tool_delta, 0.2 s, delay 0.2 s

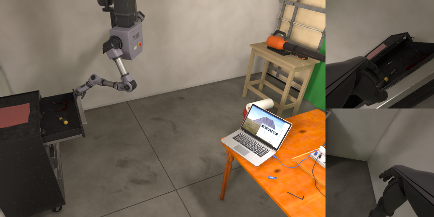R -604 1006 2593, 0 100 0, -95 0 32, 96, tips 15 -12 123, 26 105 124, 5 106 125, -16 106 122, -40 102 103. L -735 1117 1836, -28 95 -12, 87 31 38, 32, tips 15 -24 125, 23 -70 126, 5 -70 125, -11 -40 66, -27 -38 59. Base. Camera 1354, 0 56 83, 100 1 0

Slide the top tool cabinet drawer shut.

R500500500500500500500 L439565504513500501501t500501500i500500500m500500500r500500499l500500500 B500500500
